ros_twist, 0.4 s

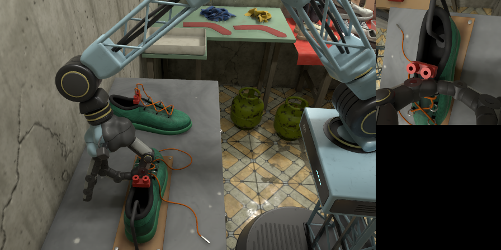R 664 232 106, -34 17 -93, 93 21 -30, 0, tips 0 -13 157, 30 114 166, 0 6 159, -30 115 165. Camera 481 700 701, 7 -75 -65, -99 -10 1

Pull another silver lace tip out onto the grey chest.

twist: {linear: {x: 0.004, y: 0.004, z: 0.026}, angular: {x: 0.58, y: -0.02, z: -0.22}}
gripper: {position: 0.000}
thumb: {thumb_x: 0.000, thumb_y: 0.001, thumb_z: -0.002}
index: {index_x: 0.000, index_y: -0.013, index_z: 0.007}
middle: {middle_x: 0.000, middle_y: -0.004, middle_z: -0.004}
ring: {ring_x: 0.000, ring_y: -0.023, ring_z: 0.014}
